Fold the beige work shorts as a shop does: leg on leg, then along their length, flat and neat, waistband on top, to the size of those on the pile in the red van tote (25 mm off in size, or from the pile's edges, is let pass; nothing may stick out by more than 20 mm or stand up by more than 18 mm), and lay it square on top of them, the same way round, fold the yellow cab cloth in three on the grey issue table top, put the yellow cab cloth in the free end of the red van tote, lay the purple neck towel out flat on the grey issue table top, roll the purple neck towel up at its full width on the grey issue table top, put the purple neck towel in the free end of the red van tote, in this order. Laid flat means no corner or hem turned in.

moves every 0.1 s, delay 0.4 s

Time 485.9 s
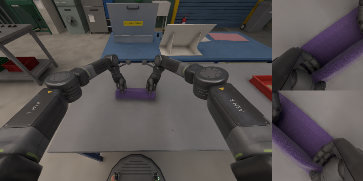C550 R525629356484559420481577561018t516529625i521562626m504563625r487557622l472559610e569562310 L480629357515560422481424438025t515473624i521434625m504433625r487438622l473437610e434566310 E500546

R500499498e510509505 L500499499e490512506
Re509510505 Le491512506
R500500499e507509505 Le493511506
Re504507504 L500499499
hold
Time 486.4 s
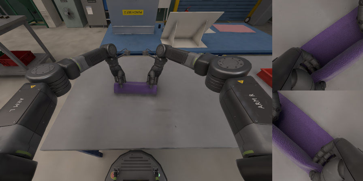C553 R525617350484559421481577561018t516529625i521562626m504563625r487557622l472559610e576554307 L480617352515560422481424438025t515473624i521434625m504433625r487438622l473437610e428560307 E500546

R500499498
hold
hold
hold
hold
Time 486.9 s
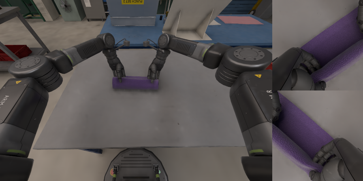C554 R525610347484559421481577561018t516529625i521562626m504563625r487557622l472559610e579549304 L481610348515560422481424438025t515473624i521434625m504433625r487438622l473437610e425556305 E500546

hold
R500500500 L499500500
R500501502 L499501502499500500500
R500502505 L499503505
R500503506 L500503506
R500502507 L500503507
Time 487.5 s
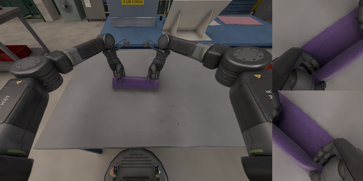C554 R525611347484558420481577561018t516529625i521562626m504563625r487557622l472559610e579549305 L481610348515560422481424438025t515473624i521434625m504433625r487438622l473437610e425556305 E500546

R500502507501500499500 L500502507
R500501507502499499500 L500501507501500501500
R500501508504500499500 L499500508504500500500
R500499508508500500500 L500499508508501500500
R500499507511500500500 L500499507511500500500
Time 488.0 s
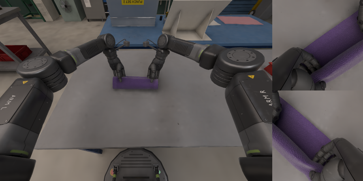C554 R525612350484558420481577561018t516529625i521562626m504563625r487557622l472559610e574551306 L480612351515559421481423439025t515473624i521434625m504433625r487438622l473437610e430558306 E500546

R500498506513500500500 L500498506512500500500
R500498505513500500500 L500498505513500500500i499500500
R500497504513500501500t499501500i500502500m500501500r500503500l500503500 L500498504513500500500t500501500i500499500m500499500r500498500l500497500
R500498503513500501500t499500500r500506500l500506500 L500498503513500500500t500502500i500498500m500498500r500494500l500494500
R500498502514500500500t499494500i500508500m500507500r501509500l499513500 L501498502513500500500t500506500i500494500m500495500r500491499l500491500
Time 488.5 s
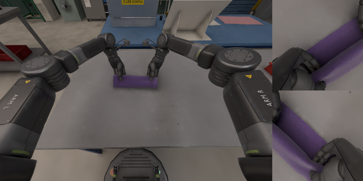C554 R525613355485567427481570569018t516529625i521562626m504563625r487557622l472559610e577550305 L481613356515567427481430431024t515473624i521434625m504433625r487438622l473437610e428557306 E500546

R499498501513500500500t499499500i500502500m500501500r500506500l500506500e514489495 L501498501513500500500t500503500i500497500m500497500
R499498500511500500500t499494500i500505500m500506500r500509500l501508500 L500498500511500500500t500504500i500496500m500496500r500493500l500493500e485494495
R500499499508500500500t500494500i500505500m500506500r500509500l501506500 L500498499508500500500r500496500
Rt500493500 L500498499505500500500
Rr500503500
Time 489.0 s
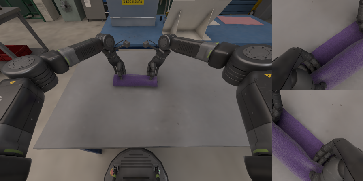C554 R525613357485581444481553582026t515526625i521568626m504567625r488564622l472568610e585545302 L481613359515581443481446418032t515477624i521430625m504430625r487431622l473429610e419555303 E500546

Rt500497500
Rt500498499
Rt500499499
R500498498502500500500t500501500m500499500r500499500 L500498499502500500500r500501500l500501500
R500497498505500500500t500502501 L500497498505500500500
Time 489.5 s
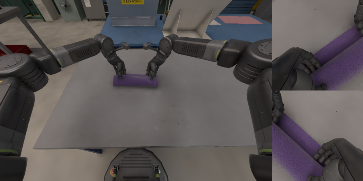C554 R525612358485586451481546587039t515519625i521573626m504574626r487574622l472575610e588543301 L481612359515586452481455413037t515479624i521427625m504427625r487426621l473424610e416553302 E500546

R500496497509500500500t500500501i500498500r500498500l500498500 L500496497509500500500t500498500r500504500l500504500
R500495496513500500500t500505499i500495499m500498499r500493500l500493500 L500495496513500500500t500493499i500502500m500501500r500505500l500505500
R500494495516500500500t500503500i500497500m500497500r500498500l500499500 L500494496515500500500t501489498i500505499m500502500
R500494495517500500500t500504500i500498500m500499500r500496500l500496499 L500494496516500500500t501489498i500506499
R500495494517500500500t500507499i500497499m500498500r500497500l500496499 L500494496517500500500t501492499m500503500r500502500l500502500
R500495494516500500500t500512497i499493498m500497499r500495500l500495500 L500495496517500500500t500495499i500503500
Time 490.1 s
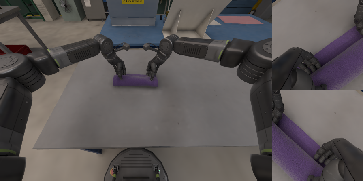C554 R525612357485590458481539590038t515519625i521572626m504573625r487572622l472574610e591540299 L481612359515590459481462410037t515478624i521427625m504427625r487429621l472427610e411552300 E500546

R500495493516500500500t500511498m500496499r500496500l500497500 L500495495516500499500t500496500i500504500m500503500r500503500l500503500
R500495492516500500500i500496500l500498500e511493492 L500495493515500500500m500503500r500503500l500503500e486498491
R500495491516500500500i500497500m500498500r500498500l500498500e511497493 L500495491515500500500t500496499i500504499m500503499r500503500l500503500e488499492
R500495491516500500500t500503499i500497500m500497500r500497500l500497500e512502493 L500495490516500500500t500495498i500504499m500503499r500503500l500503500
R500497493t500503499i500497499m500497500l500497500e508504496 L500497492t500495499m500503500
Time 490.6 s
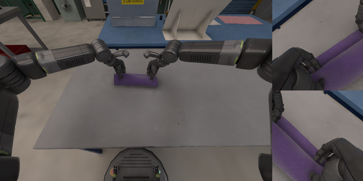C554 R525610357485598484481513597020t515531623i521565624m504569625r487565622l472567609e598536295 L481610358515598485481488403020t516466622i521433625m504430625r487433621l472431610e403551296 E500546

R500498497500500500500i500497500m500497500r500497500l500497500e501498499 L501498496500500500500
R500500500491500500500t500502500m500498500e493494503 L500500500491500500500r500501500
R500502501486500500500t500502500i500498500m500498500r500498500l500498500 L500501502486500500500t500496499i499504500m500502500r500502500l500502500
R500502501484500500500t500503500i500497500m500498500r500498500 L499502501484500500500t500495498i499505499m500502499
R500500501484500500500m500498500r500498500l500498500 L500500501484500500500m500503499r500502500
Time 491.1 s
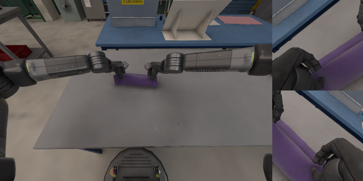C554 R525608354485599506481491598010t516537622i521560624m504564624r487561622l472563609e602535293 L481608356515599506481509402015t516464622i521435624m504434625r487437621l472435610e399551293 E500546

R500498501484500500500t500502500i500498500r500499500l500499500 L500499500484500500500t500496499i500504499m500502500r500501500
R500498500483500500500t500497501i500502500m500501500r500503500l500503500e487502508 L500498500483500500500t500500501i500501500m500501500r500499500l500498500
R499497500483500500500t499490502i500508501m500505501r500509500l500508500 L500497500483500500500t500507502i500497501m500497501r500494500l500494500
R500496500483500500500t499489502i500509501m500506501r500509500l500509500 L500496500483500500500t500508501i500495501r500493500l500493500
R500496499485500500500 L500495499485500500500t499510501i500493501m500494501r500493500l500493500
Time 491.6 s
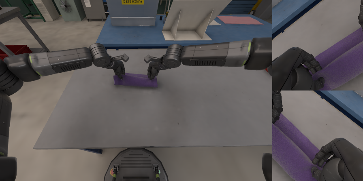C554 R525609354485597483481514597006t516538622i521558625m504561625r487558622l472560609e598534295 L481609356515597483481486403013t515464623i521437624m504436624r487439621l472437610e404549296 E500546

R500496498487500500500t500493500i500505500m500505500r500505500l501506500 L500496498487500500500t500507500m500496500r500495500e515499507
R500497496m500503500l501503500 L501497497t500504500m500497500l500497500e509498504
R500498495501500500500t500494500i500505500m500505500r500505500l500505500 L500498496501500500500t500504500i500497500m500497500r500496500l500496499e499497499
R500499493507500500500t500497500i500503500m500503500r500503500l500503500 L500499494507500500500t500503500m500497500
R500498493510500500500t500494500i500505500m500505500r500506500l500506500 L499498492510500500500t500505500i500495500m500495500r500495500l500495500
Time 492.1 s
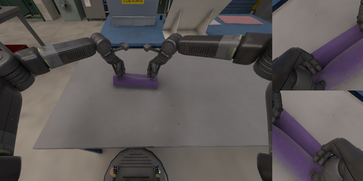C554 R525608353485589457481540590025t515527624i521567626m504567626r487567622l472569609e592536298 L481608355515589457481460410029t515475625i521431626m504431626r487431622l472429610e411549300 E500546

R500499492510500500500t500496500r500504500l500504500 L500499492510500500500t500503500i500497500m500497500r500497500
R500500493510500500500t500494500i500506500m500506500r500506500l500506500 L500500492510500500500t500505500i500495500m500495500r500495500l500495500
R500500493510500500500t500497500i500504500m500503500r500503500l500503500 L500501493510500500500t500503500m500497500r500497500l501498500
R500500493511500500500t501495500i500505500m500505500r500505500l500505500 L500500493511500500500t500505500i500495500m500495500r500495500l500495500
R500500493512500500500l500503500e506491494 L500500493513500500500t500503500i500497500m500497500r500497500l500497500
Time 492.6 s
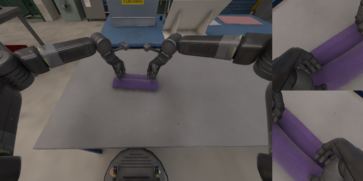C554 R525608351485591462481536592039t515520624i521574626m504574625r487575622l472577609e595534296 L481608353515591461481464409040t515481625i521426626m504426625r487425622l472423609e407548298 E500546

R500502493514500500500t500496500i500504500m500504500r500504500l500504500e508493493 L500502493515500500500t500504500i500496500m500496500r500496500l500496500
R500503493516500500500t500496500i500503500m500503500r500503500l500503500e507496494 L500504493516500500500t500503500m500497500r500497500
R500505492517500500500i500503500m500503500e509502495 L500504493516500500500t500503500i500497500m500497500r500497500l500497500e490503493
R500505494517500500500t500497500i500502500r500502500l500502500e510508496 L501504494516500500500t500503500i500497500m500497500r500497500l500498500e490505493
R500505495517500500500e510514498 L500504495516500500500e491507493
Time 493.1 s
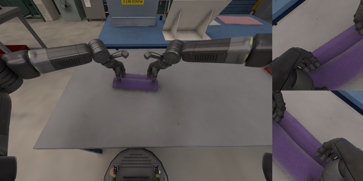C554 R525608349485597479481518597052t515514624i521580626m504581626r487581622l472583609e599530293 L481608351515597479481482403052t515486625i521420626m504420626r487420622l472417609e401548294 E500546

R500506496516500501500i500501500m500501500 L500507495516500500500
R500505497517500501500 L500506497517500500500
R500505497517500500500 L500506497517500500500i500501500
R500505497517500500500 L500505497517500500500
R501506498515500500500 L500505497515500500500
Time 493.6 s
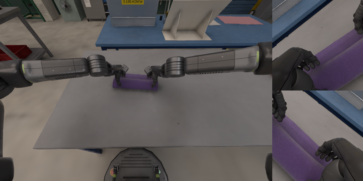C554 R525611348485599506481491598059t515509624i521584626m504584625r487584622l472587609e603535292 L481611350515599506481509402060t515490625i521416626m504416626r487415622l472413609e396551291 E500546

R501505499512500500500t499500500 L500506498512500500500t501501500
R500503499508500500500e500510501 L500503499508500500500
hold
R501503500502500499500 L500500500
Lt500501500
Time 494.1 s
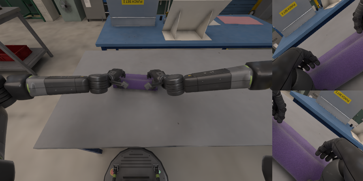C554 R524614348485594532481466592060t516510624i521584626m504584625r487585622l472587609e607546291 L481614349515594532481534408060t515490625i521416626m504415626r487415622l472413609e394561289 E500546

hold
Rt500500501i500498500m500498500r500499500l500498500 L500500500501500500500t499500500m500501500r500501500l500501500
R501502499503500500500 L500499498503500500500t500496500i500501500r500506500l500506500
R501501497506500500500t500502500m500497500r500497500l500498500 L500498496506500500500t500491499i500503499m500503499e498503498
R501500494510500499500m500499500r500494500l500495500 L500497494510500500500t501488499i500506499m500504499
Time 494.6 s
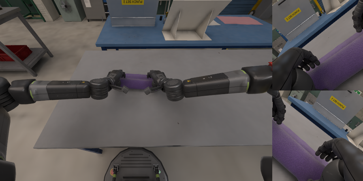C554 R524614348485592537481461590058t515511624i521584626m504584625r487585622l472587609e607547291 L481614350515592536481539410059t515490624i521416626m504415626r487415622l472413609e394562289 E500546

R501498493513500499500t500505500i500497500m500498500r500494500l500494500 L500496493513500500500t499500500i500503500m500504500r500501500l500499500
R501498492515500500500t499501500i500495500m500496500r500497500l500497500 L500497492514500500500t500499500i500502500m500501500r500504500l500503500
R500498493515500500500t499502500i500495500m500495500r500497500l500497500 L500497493514500500500t500495500i500504500m500502500r500505500l500505500
R500499495511500500500t500499500i500499500m500498500r500497500l500497500 L500498495510500500500t501489499i500506500m500503500
R500500496507500500500t500504500i500498500m500499500r500496500l500496500 L501499496506500500500t500494499i500504500r500503500l500503500
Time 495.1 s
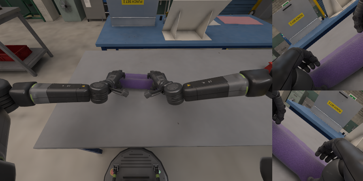C554 R524613346485587547481451585051t516516624i521582626m504582626r487579622l472581609e608551291 L481614348515587546481549415046t516481624i521421625m504420625r487421622l472419609e393565288 E500546

R501501498502500500500t500501500i500497500m500497500l500499500 L500500498t499504500i500501500r501500500l501500500
R501502498499500499500i500498500m500499500r500496500l500497500e497497502 L500501498499500500500t499504501i500502500m500504500r500502500l500502500
R500502499498500499500t500505499i500496499m500497499r500496500l500496500 L500502499m500504500
R500502499497500500500t500503500i500495500m500495500r500496500l500496500 L500502499497500500500t500497500i500504500m500504500r500504500l500504500
R500501501496500500500t500503500i500495500l501497500 L500501500496500500500t500497500i500504500m500504500
